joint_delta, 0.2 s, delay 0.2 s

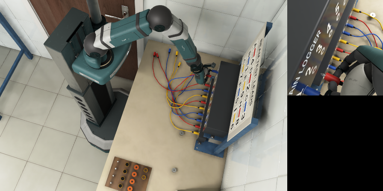R joints -26 48 108 2 123, 566 272 1044, 32 72 -62, 14 -68 -72, 3, tips 18 34 106, 18 57 108, 6 46 62. Torso joints 877. Base. Camera 575 -499 2420, -18 33 -93, 88 47 -1

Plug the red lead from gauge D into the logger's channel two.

R505510456575479497t501507497i501492496m500500500
